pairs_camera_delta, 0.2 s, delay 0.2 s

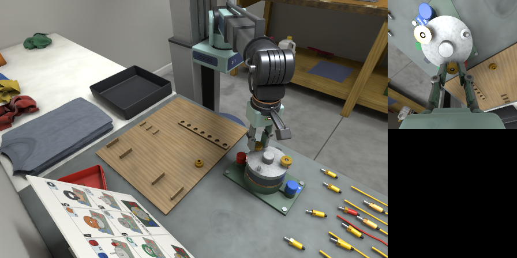R 177 38 622, 6 73 68, -97 22 -14, 27. Camera 581, -6 -73 -68

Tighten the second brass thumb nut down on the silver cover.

position x=-1 y=+0 z=+0 rotation rx=+0.0 ry=+0.4 rz=+0.3 grip=+15
